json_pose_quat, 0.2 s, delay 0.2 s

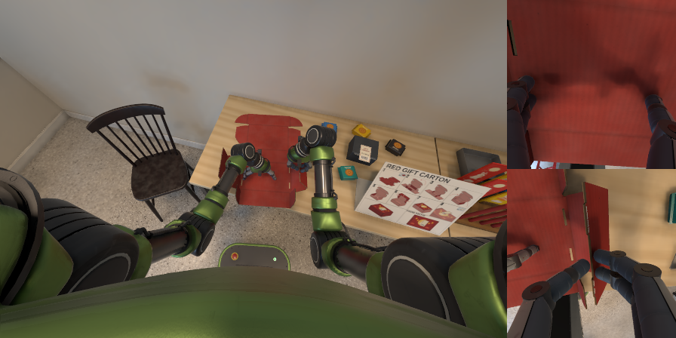R 493 -170 933, 2 -22 -98, 0 -98 22, 5, tips 0 -11 146, 12 11 147, -12 11 146. L 492 1 816, 1 0 -100, 0 -100 0, 126, tips 0 75 146, 12 -74 147, -12 -74 146. Base. Camera 93 4 1700, 45 3 -89, 7 -100 0
{"right": {"position": [0.493, -0.170, 0.933], "rotation": [0.109, 0.994, -0.001, 0.009], "gripper": 0.005, "thumb": [0.000, -0.011, 0.146], "index": [0.012, 0.011, 0.147], "middle": [-0.012, 0.011, 0.146]}, "left": {"position": [0.492, 0.001, 0.816], "rotation": [0.001, -1.000, 0.002, -0.003], "gripper": 0.126, "thumb": [0.000, 0.075, 0.146], "index": [0.012, -0.074, 0.147], "middle": [-0.012, -0.074, 0.146]}, "base": [0.000, 0.000, 0.000]}

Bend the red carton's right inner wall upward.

{"right": {"position": [0.428, -0.164, 0.922], "rotation": [0.013, 0.999, -0.004, 0.053], "gripper": 0.026, "thumb": [0.000, -0.022, 0.145], "index": [0.012, 0.021, 0.146], "middle": [-0.012, 0.021, 0.146]}, "left": {"position": [0.490, 0.002, 0.807], "rotation": [-0.001, -1.000, 0.002, 0.000], "gripper": 0.117, "thumb": [0.000, 0.071, 0.147], "index": [0.012, -0.069, 0.149], "middle": [-0.012, -0.066, 0.149]}}
